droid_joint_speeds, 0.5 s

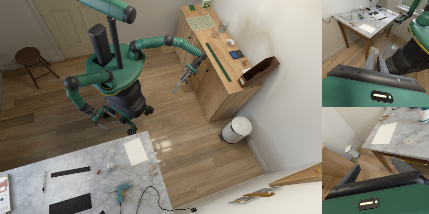R joints 97 48 -2 134 72 56 17, 231 -422 106, 80 18 -57, 1 -96 -28, 110. L joints 26 58 13 52 35 101 56, 558 194 296, -21 -80 -57, -97 25 0, 14. Torso joints 635. Base. Camera 834 -758 1617, -19 42 -89, 84 54 7

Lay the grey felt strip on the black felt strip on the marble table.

[0.00, -0.01, 0.00, 0.02, 0.01, 0.00, -0.02, 0.00, 0.01, 0.01, 0.00, -0.02, 0.00, 0.01, 0.00, 0.87, 0.000, -0.006, -0.311, -0.439]
